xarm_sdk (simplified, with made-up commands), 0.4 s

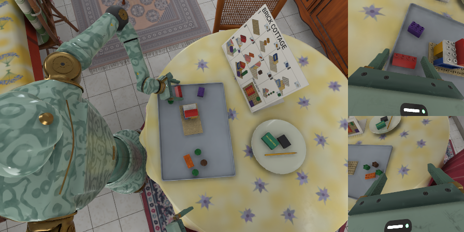R 465 -296 165, 72 26 -64, 34 -94 0, 110. L 443 311 38, 74 9 -66, 12 -99 0, 85. Base. Camera 384 -83 1039, 2 25 -97, 100 -6 1
right.set_servo_cartesian([464.6, -296.1, 165.3, 179.6, -49.9, 20.2])
right.set_gripper_position(850)
left.set_servo_cartesian([443.0, 310.6, 37.6, 179.7, -48.4, 7.1])
left.set_gripper_position(660)
base.move(0.0, 0.0, 0.0)

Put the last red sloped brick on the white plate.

right.set_servo_cartesian([464.5, -296.0, 165.3, 179.6, -50.0, 20.2])
left.set_servo_cartesian([441.4, 310.5, 31.8, 179.6, -48.6, 7.2])
left.set_gripper_position(357)
base.move(-0.1, -0.1, 0.0)
